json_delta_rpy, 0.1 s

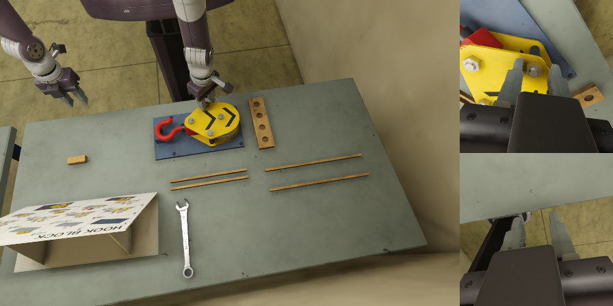R 266 -327 146, -1 0 -100, -1 -100 0, 35. L 305 80 98, 0 0 -100, -64 77 0, 35. Base. Camera 812 81 816, -39 6 -92, 16 99 0

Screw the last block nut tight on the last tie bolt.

{"left": {"position": {"x": -0.2, "y": 2.6, "z": 9.3}, "rotation": {"roll": 0.0, "pitch": 0.1, "yaw": 1.5}}}
